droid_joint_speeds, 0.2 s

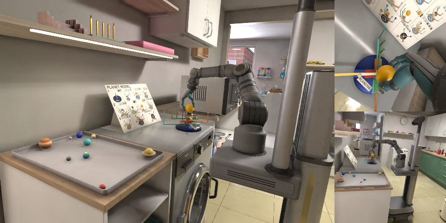R joints 74 46 62 72 -36 70 -14, 460 -284 144, -39 2 -92, 92 -5 -39, 46, tips 13 10 105, 18 69 105, 3 69 105. Torso joints 526. Base. Camera -15 919 348, 46 -87 -18, -88 -47 5

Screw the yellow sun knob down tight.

[-0.26, -0.45, -0.58, 0.28, 0.00, -0.20, 2.16, 0.61, 0.000, 0.000, 0.000, 0.000, 0.000, 0.000, 0.000, 0.000, 0.000, 0.000, 0.000, 0.000, 0.00]
